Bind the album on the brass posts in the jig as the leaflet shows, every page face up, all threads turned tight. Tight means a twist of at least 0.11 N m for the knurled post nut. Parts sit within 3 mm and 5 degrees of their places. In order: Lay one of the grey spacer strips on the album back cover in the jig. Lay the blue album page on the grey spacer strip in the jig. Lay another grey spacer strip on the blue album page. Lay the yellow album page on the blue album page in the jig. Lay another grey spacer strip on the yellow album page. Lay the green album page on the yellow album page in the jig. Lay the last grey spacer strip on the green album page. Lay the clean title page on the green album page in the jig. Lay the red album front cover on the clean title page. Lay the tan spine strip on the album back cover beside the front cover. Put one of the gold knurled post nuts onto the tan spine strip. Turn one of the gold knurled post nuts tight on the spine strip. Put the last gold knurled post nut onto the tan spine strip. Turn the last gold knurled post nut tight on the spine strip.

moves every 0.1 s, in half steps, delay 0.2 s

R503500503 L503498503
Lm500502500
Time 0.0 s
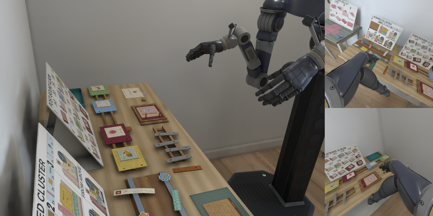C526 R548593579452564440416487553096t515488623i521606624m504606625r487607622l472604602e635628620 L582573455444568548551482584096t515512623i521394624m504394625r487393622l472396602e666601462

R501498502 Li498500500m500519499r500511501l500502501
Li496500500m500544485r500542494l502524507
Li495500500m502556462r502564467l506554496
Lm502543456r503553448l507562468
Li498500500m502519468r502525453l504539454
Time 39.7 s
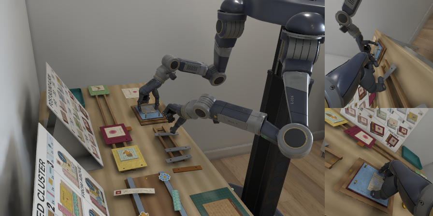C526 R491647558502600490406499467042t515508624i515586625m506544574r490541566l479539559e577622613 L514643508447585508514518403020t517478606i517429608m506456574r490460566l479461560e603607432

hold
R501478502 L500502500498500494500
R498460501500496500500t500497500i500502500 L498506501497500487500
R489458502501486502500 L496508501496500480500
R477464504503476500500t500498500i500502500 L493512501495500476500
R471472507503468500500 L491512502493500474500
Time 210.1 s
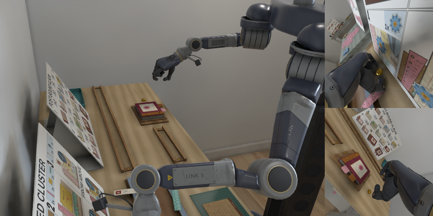C526 R503620578466593515421480442020t516523606i517572607m506544574r490540566l479539559e615571608 L497656354500600500484500599021t516478607i517428607m506457574r490460566l478461560e571607390

Lt501495499i500504500
hold
Lt501495500i500505501
Li500504500
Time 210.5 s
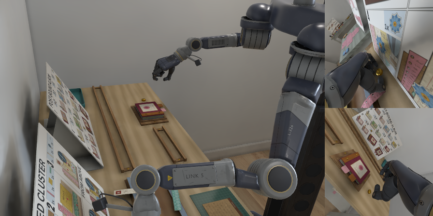C526 R503620578466593515421480442020t516523606i517572607m506544574r490540566l479539559e615571608 L497656354500600500484500599020t516478607i517429607m506457574r490460566l478461560e571607390

Li500505500
Lt500499500i501505500
Lt500497500i501505500
Lt500496500i501505500
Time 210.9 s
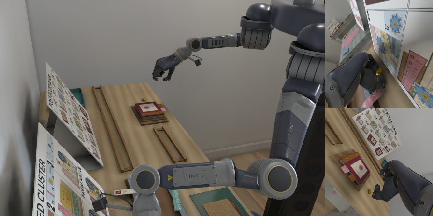C526 R503620578466593515421480442020t516523606i517572607m506544574r490540566l479539559e615571608 L497656354500600500484500599012t517473607i518435608m506457574r490460566l478461560e571607390

Lt500500499i500501500
Lt500499498i500502498m500500499r500500499l501500499
Lt500496497i500504497m500500497r500500497l501500497
hold
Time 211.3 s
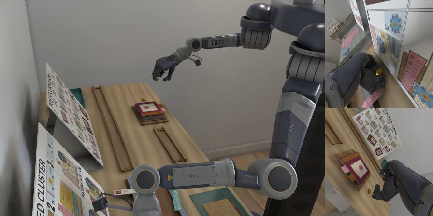C526 R503620578466593515421480442020t516523606i517572607m506544574r490540566l479539559e615571608 L497656354500600500484500599009t517471607i518438608m506457574r490460566l478461560e571607390

Lt501496499i501505499m500500497r500500497
Lm500500497r500500497l501500497
Li501506498m500500497
Lm500500497r500500497
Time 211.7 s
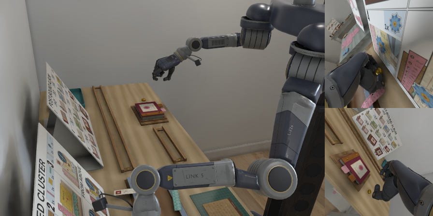C526 R503620578466593515421480442020t516523606i517572607m506544574r490540566l479539559e615571608 L497656354500600500484500599008t518470606i518438608m506457571r490460563l479461557e571607390

Lm500500497r500500497l500500498
hold
Lt499498498m500500497r500499497l500500498
hold
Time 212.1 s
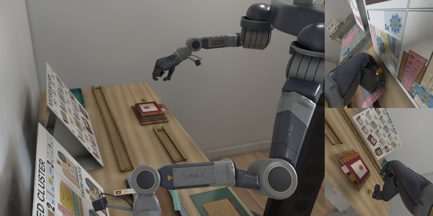C526 R503620578466593515421480442020t516523606i517572607m506544574r490540566l479539559e615571608 L497656354500600500484500599008t518470606i518438608m506457567r490460559l479461554e571607390

L503492500
L503484500t499498499m500499498r500499499l500499499
L502480499
L502480499
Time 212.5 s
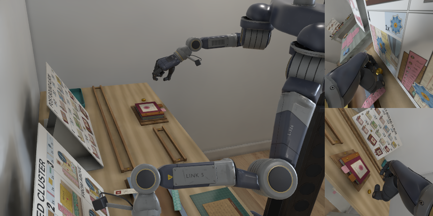C526 R503620578466593515421480442020t516523606i517572607m506544574r490540566l479539559e615571608 L497655354500600500484500599008t518470606i518438608m506457564r490459557l479460552e571607389

L502470499m500499499r499498499l500499499
L501456502
L501446507e494484487
L500446518e492486488
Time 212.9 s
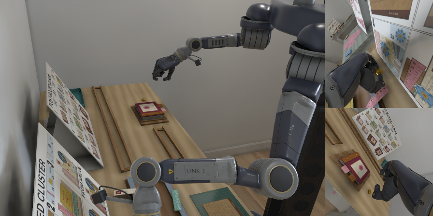C526 R503620578466593515421480442020t516523606i517572607m506544574r490540566l479539559e615571608 L497648354500600500484500599008t518470607i518438608m506455563r490458556l478459551e571606388

L498460549500502500500e490496504
L494476582500504500500e486506517
L493486599502504499500e483510526
L494490603502504499500e480510528
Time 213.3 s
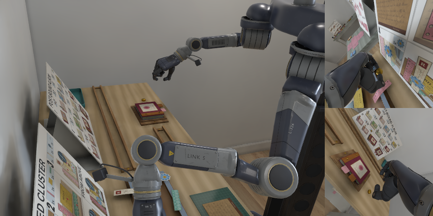C526 R503620578466593515421480442020t516523606i517572607m506544574r490540566l479539559e615571608 L496640361500600500485500599008t518470607i518438608m506455563r490457556l478459551e570604387

L494490603e475508530
L495490597500504500500e474504528
L497492572
L497494548e484494512
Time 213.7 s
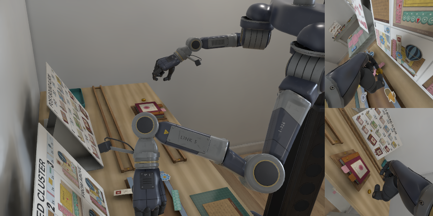C526 R503620578466593515421480442020t516523606i517572607m506544574r490540566l479539559e615571608 L494637386500600499488501599008t518470607i518438608m506455563r490457556l478459551e564607395

L497494540503502500500e478462472
L499496538e472434447
L502498530e473440460
L503498519502498499500e483466483
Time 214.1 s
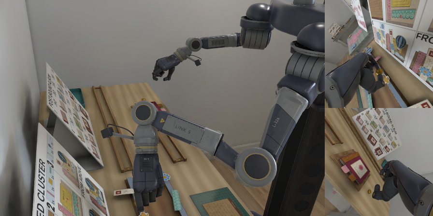C526 R503620578466593515421480442020t516523606i517572607m506544574r490540566l479539559e615571608 L493636397500600499489500599008t518470607i518438608m506455563r490457556l478459551e560599391

hold
hold
hold
B500498498
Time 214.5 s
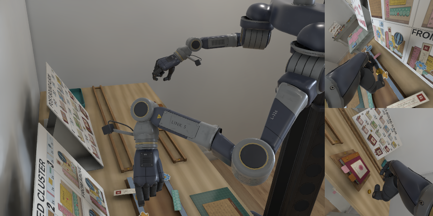C526 R503620578466593515421480442020t516523606i517572607m506544574r490540566l479539559e615571608 L493636399500600500489500599008t518470607i518438608m506455563r490457556l478459551e558595388

B499490493
B497477485
B495465476
B493455469
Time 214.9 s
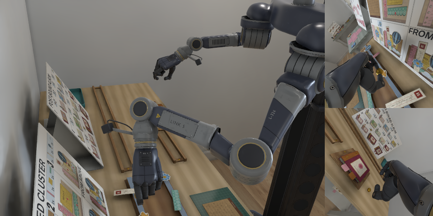C526 R505620584466593517419481444020t516523606i517572607m506544574r490540566l479539559e618571612 L491637405500600501491499600008t518470607i518438608m506455563r490457556l478459551e556595394

B492447464
B491442461
B490440459
B490440459
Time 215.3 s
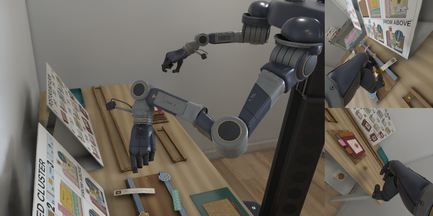C526 R519620619468593519414480453020t516523606i517572607m506544574r490540566l479539559e634571634 L486636443500600500501500600008t518470607i518438608m506455563r490457556l478459551e549595424

B491444461
B492450465
B494458471
L499500493 B496469479
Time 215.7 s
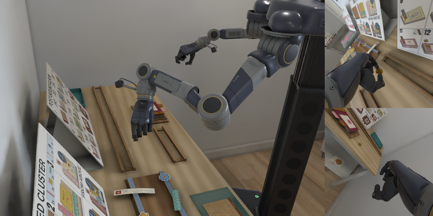C526 R539621655470593523409480463020t516523606i517572607m506544574r490540566l479539559e654571656 L485636484500600500513500599008t518470607i518438608m506455563r490457556l478459551e545595457

B498481487
hold
hold
hold
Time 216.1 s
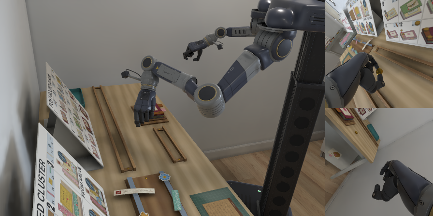C526 R547621668471593524408480467020t516523606i517572607m506544574r490540566l479539559e662571663 L486636499500600500518500598008t518470607i518438608m506455563r490457556l478459551e545595469

hold
hold
hold
hold
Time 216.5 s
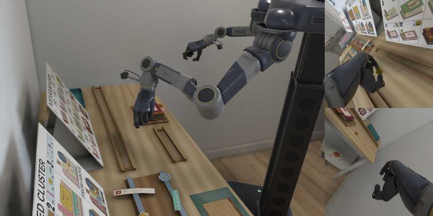C526 R546620667471593524408480467020t516523606i517572607m506544574r490540566l479539559e662571663 L486636498500600500517500598008t518470607i518438608m506455563r490457556l478459551e544595469

hold
L503500500
L506502516e490488504
L510504536500502500500e478478508
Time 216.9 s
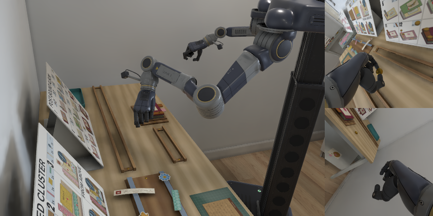C526 R547620667471593524408480467020t516523606i517572607m506544574r490540566l479539559e662571663 L486636498500600500517500598008t518470607i518438608m506455563r490457556l478459551e544595470

L516504561e469472522
L522506579500502500500e466472537
L522508589502504499500e465474549
L522510589502504499500e468478557
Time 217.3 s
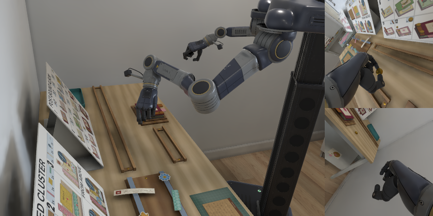C526 R547620667471593524408480467020t516523606i517572607m506544574r490540566l479539559e662571663 L488637508500600500518500598008t518470607i518438608m506455563r490457556l478459551e540591472

L523510584e476488561
L520510575501502502500t498498499i501506497l500499500e485494558
L516512561
L512516548502502499500
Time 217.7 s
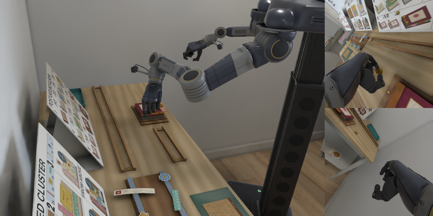C526 R547620667471593524408480467020t516523606i517572607m506544574r490540566l479539559e662571663 L492639528500600500521500598008t518470607i518438608m506455563r490457556l478459551e534587484

L510518536
L510514526
L506506513
hold
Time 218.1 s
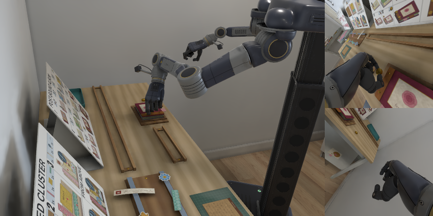C526 R547620667471593524408480467020t516523606i517572607m506544574r490540566l479539559e662571663 L495643539501600500522500598008t516470607i518438608m506455563r490457556l478458551e533588495

L500500497
hold
hold
L502498499
hold
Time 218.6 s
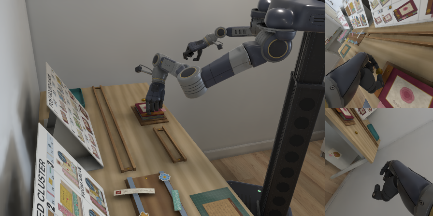C526 R547620667471593524408480467020t516523606i517572607m506544574r490540566l479539559e662571663 L495644539500600500522500598008t516470607i518438608m506455563r490457556l478458551e533589495

hold
L486496505
L470496511500500503500
L474502510
L487508503
L497506500
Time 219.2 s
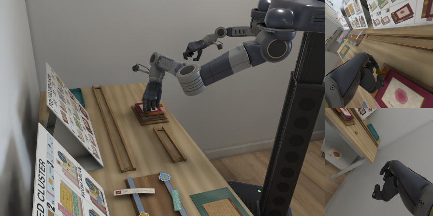C526 R547620667471593524408480467020t516523606i517572607m506544574r490540566l479539559e662571663 L490644541500600500522500598008t516470607i518438608m506455563r490457556l478458551e532587499

hold
hold
Lt501498498
hold
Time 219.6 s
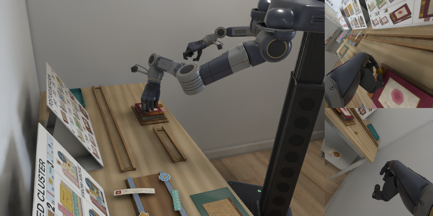C526 R547620667471593524408480467020t516523606i517572607m506544574r490540566l479539559e662571663 L490645541499600500522500598008t516470607i518438608m506455563r490457556l478458551e532587500

hold
L500500497
L500502497
L502504499
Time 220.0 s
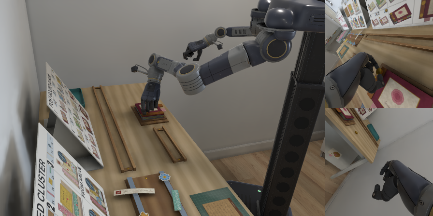C526 R547620667471593524408480467020t516523606i517572607m506544574r490540566l479539559e662571663 L490645541499600500522500598008t517470607i518438608m506455563r490457556l478458551e532587500

L502504499
L502504499
L502504499
L502504499
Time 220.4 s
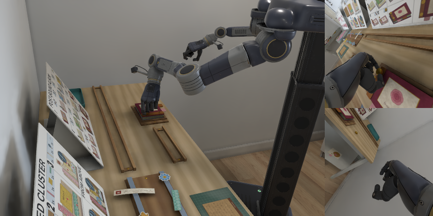C526 R547620667471593524408480467020t516523606i517572607m506544574r490540566l479539559e662571663 L490646541499600500522500598008t517470607i518438608m506455563r490457556l478458551e532588500

L500504497
hold
L500502497
hold
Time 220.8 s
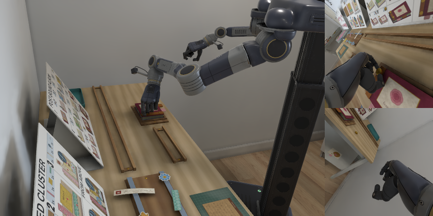C526 R547620667471593524408480467020t516523606i517572607m506544574r490540566l479539559e662571663 L490647542499600500522500598009t517470607i518438608m506455563r490457556l478458551e533588500

L500502497
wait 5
L500502497502508499500e496494495
L500502497500544500500t500495498i502508496m500500501e495492464
L500502497500584500500t500493497i502510495
L500502497500602500500e503486412
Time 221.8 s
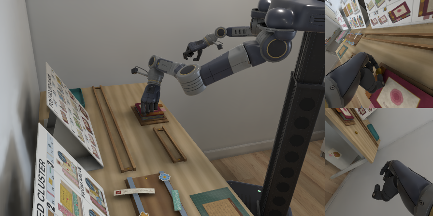C526 R547620667471593524408480467020t516523606i517572607m506544574r490540566l479539559e662571663 L490647541499600500528500596009t517470606i518438608m506455563r490457556l478458551e532587497

L500500497500606500500m500500499
L502500499500606500500m500500499e514472403
L503500500500606500500
L503500500500606500500e522460412
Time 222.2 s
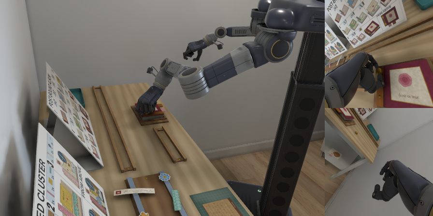C526 R547620667471593524408480467020t516523606i517572607m506544574r490540566l479539559e662571663 L489647541499600500580501559008t517470607i518438608m506455563r490457556l478458551e533585482

L503500500500604500500
L503500500500600500500e514442440
L504502499502596499500
L504502499502578499500e491426487
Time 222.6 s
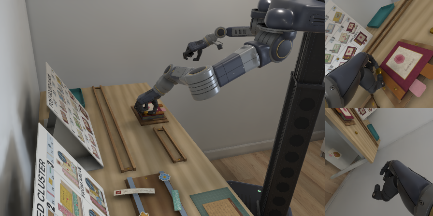C526 R547620667471593524408480467020t516523606i517572607m506544574r490540566l479539559e662571663 L488647541500600499597500475008t517469606i518438608m506455563r490457556l478458551e538573461

L504500499503554500500
L504500499500542500500
L504500499500538500500
L502500499500536500500
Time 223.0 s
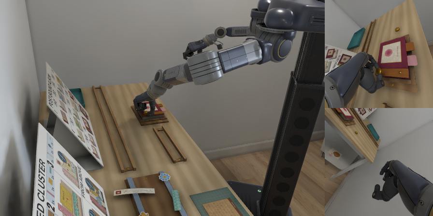C526 R546620667471593524408480467020t516523606i517572607m506544574r490540566l479539559e662571663 L488647541500600500574500433008t517469606i518438608m506455563r490457556l478458551e536561459

L502500499500540500500e515550484
L502500499500548500500e527592479
L502500499500552500500e527598492
L502500499500554500500e519586513
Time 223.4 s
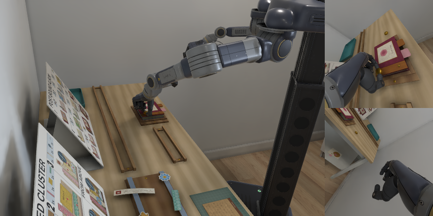C526 R547620667471593524408480467020t516523606i517572607m506544574r490540566l479539559e662571663 L488647542500600500547500412008t517469606i518438608m506455563r490457556l478458551e538566458

L502502499500540500500
L503502497501520502500
hold
L503500497498500501500
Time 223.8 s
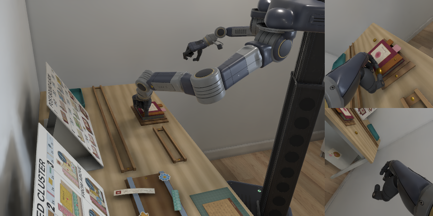C526 R547620667471593524408480467020t516523606i517572607m506544574r490540566l479539559e662571663 L488647542501600500518500402008t517469606i518438608m506455563r490457556l478458551e540577460

hold
hold
Lt500494498
L503500497500498500500t500497499i501505498
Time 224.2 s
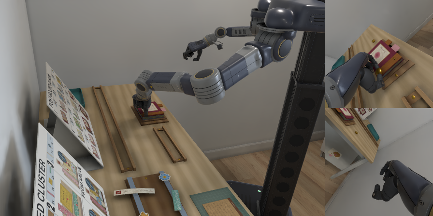C526 R547620667471593524408480467020t516523606i517572607m506544574r490540566l479539559e662571663 L488647542500600500515500401008t517469606i518438608m506455563r490457556l478458551e540578460

L503500497500496500500t500501500i500500501
L503498497500490500500t500502500i500498500
L502498499500482500500t500504501i500497500
L500498497500466500500t500504500i500496499
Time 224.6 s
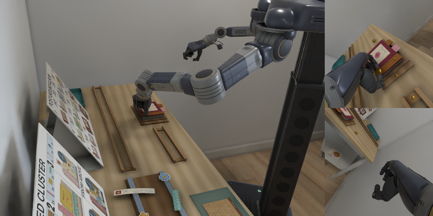C526 R547620667471593524408480467020t516523606i517572607m506544574r490540566l479539559e662571663 L489647542500600500519500402010t517470606i518436609m506455563r490457556l478458551e541577459

L500498497500450500500
L503496497500444500500i499498500m500501504r500500503l501502502e499474487
L504498499500444500500m500501506r500501504l500501502
L504498499500444500500r500502507l500501504
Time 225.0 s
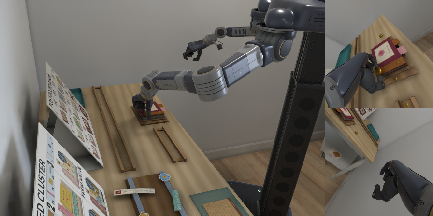C526 R547620667471593524408480467020t516523606i517572607m506544574r490540566l479539559e662571663 L489647541500600500545499411015t517474607i518433608m506455563r490457556l478458551e541574457

L503498500502444499500m500500506l500501503
L503500500502440499500m500500506r500500504l501502504
L502500499500426500500r500500502l501502503
L502498499498410501500r500500502l501501504e501568541
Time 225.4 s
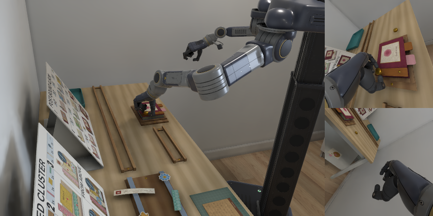C526 R547620667471593524408480467020t516523606i517572607m506544574r490540566l479539559e662571663 L489647541501600500578499437015t517474606i517432608m506456570r490459563l478460555e541573456

L502498499498402501500m500500501l501500502
L502498499498402501500r500500501e481546578
L502500499499402498500r500501501l500500501
L503502497499402498500e477526595
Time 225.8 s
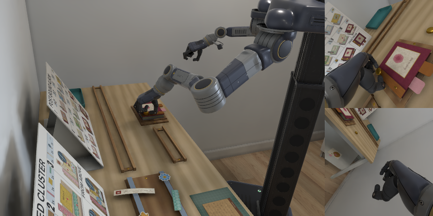C526 R547620667471593524408480467020t516523606i517572607m506544574r490540566l479539559e662571663 L489647541500600501600500499015t517474606i517432608m506456574r490459565l479461559e542587464

L504502499499402498500l500500501
L504500499497402500500e482512598
L504502499499402498500
L504500499499408498500t501495500i501505500
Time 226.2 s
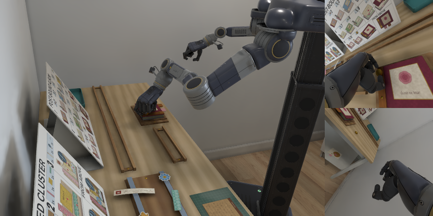C526 R547620667471593524408480467020t516523606i517572607m506544574r490540566l479539559e662571663 L489647541500600501568500573015t517474606i517432608m506456574r490460566l479461560e537594488

L504502499499434498500t501490500
L504500499500464500500t501495500i501505500
L502498496500486500500t500503500i501505500
L500500494500508500500t500502498i500503498e495494497
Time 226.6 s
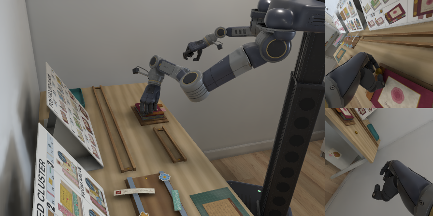C526 R547620667471593524408480467020t516523606i517572607m506544574r490540566l479539559e662571663 L490647542500600500526500596009t517470607i518436608m506456574r490460566l479461560e536594500

L500500497500550500500t500496497i500505497m500500498r500499498l500499498e499496459
L502498499500590500500t501490496i501507496m500500497r500500497l501500497
L502498499500606500500m500500497l501499497e509496404
L500498497500608500500t500491496i501509496m500500497r500500497l501499497
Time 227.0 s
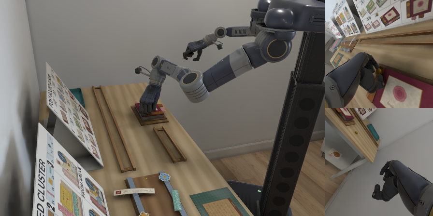C526 R546620667471593524408480467020t516523606i517572607m506544574r490540566l479539559e662571663 L489647541500600500547500589009t518471606i518438607m506456573r490460565l478461559e536594497

L500498497500608500500i502510496m500500497r500500497e518480396
L502498499501608502500t500491496m500500497l500500498
L500498500503608500500m500500497r500500497l500500498e523462405
L500498500502604499500
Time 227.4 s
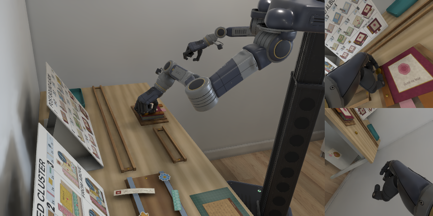C526 R547620667471593524408480467020t516523606i517572607m506544574r490540566l479539559e662571663 L489647541500600499596500527008t518470606i518438608m507456569r490460561l479460555e539592476

L500500500502596499500m500500497r500499497l500499498e508442440
L503500500503588500500
L503500500503576500500m500500497r500499498l500499498
L502500499503564500500
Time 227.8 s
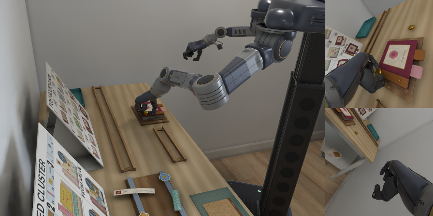C526 R546620667471593524408480467020t516523606i517572607m506544574r490540566l479539559e662571663 L489647541500600499584499446008t518469606i518437608m507456565r490459558l478459553e542578457

L502498499500556500500
L499500498500554500500i501511495m500499499r500499499
L499500498500556500500
L499500498500560500500
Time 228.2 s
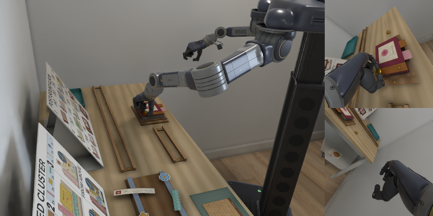C526 R547620667471593524408480467020t516523606i517572607m506544574r490540566l479539559e662571663 L489647542500600499552499414008t518469606i518437608m507456563r490459557l478459551e540571456

L497500500500564500500r499499499e504562531
L500500500502556499500e502560536
L502500499502530499500
hold
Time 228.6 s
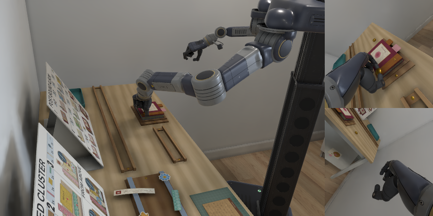C526 R547620667471593524408480467020t516523606i517572607m506544574r490540566l479539559e662571663 L489647542499600500509500400008t519469606i518437608m507455563r490458556l478459551e541581461

hold
Lt499493497i502510495
L502500499500496500500t500497499i501504498
L502498499502488499500t500501500i500499500
L500498497500480497500t500502500i499498500
